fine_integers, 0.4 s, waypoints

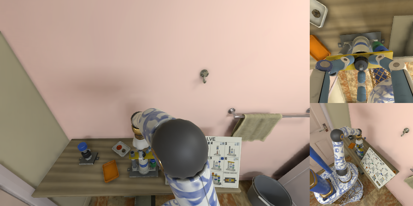R 414 212 180, 0 0 -100, -57 -82 0, 35, tips 0 -25 147, 22 13 146, -22 13 147. Base. Camera 29 150 775, 83 -1 -55, -2 -100 0
41406,21169,17967,29926,-9443,42,3482,0,-2545,14684,2187,1272,14643,-2188,1306,14690,0,0,0

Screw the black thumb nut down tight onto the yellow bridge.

41401,21200,18167,31089,4424,63,3468,0,-2496,14680,2170,1281,14637,-2196,1321,14685,3,1,0
